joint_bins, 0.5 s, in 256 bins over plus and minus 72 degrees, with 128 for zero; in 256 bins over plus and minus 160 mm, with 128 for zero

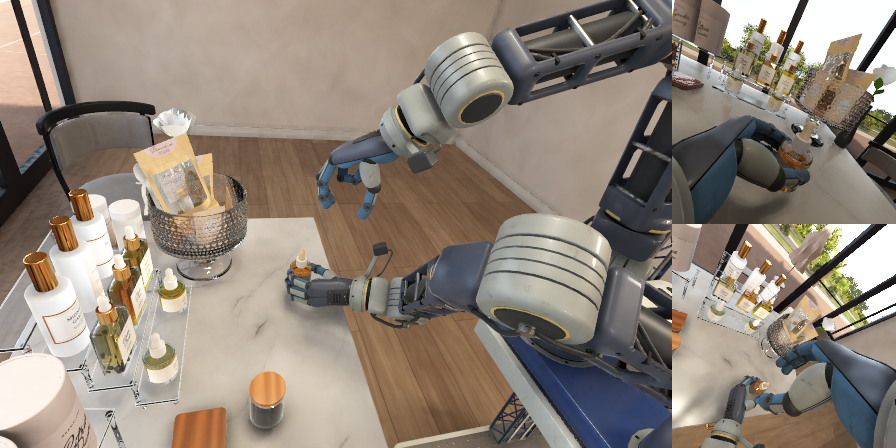R joints -33 0 -36 111 -32 42 53, 642 -209 277, 0 0 -100, 79 -61 1, 38, tips 13 14 105, 20 65 105, 5 64 105, -8 34 55. L joints -19 62 39 109 16 -73 44, 669 -326 48, 40 -89 -23, -91 -41 -1, 34, tips 13 -14 105, 17 -60 105, 3 -61 106, -11 -58 102. Torso joints 542. Camera 790 211 539, -26 -79 -55, -96 23 13

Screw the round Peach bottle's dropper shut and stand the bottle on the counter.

128 128 128 128 128 128 128 121 128 128 128 128 128 128 128 128 128 128 128 128 126 132 127 125 127 127 128 59 128 128 128 128 128 128 128 128 128 128 128 128 128
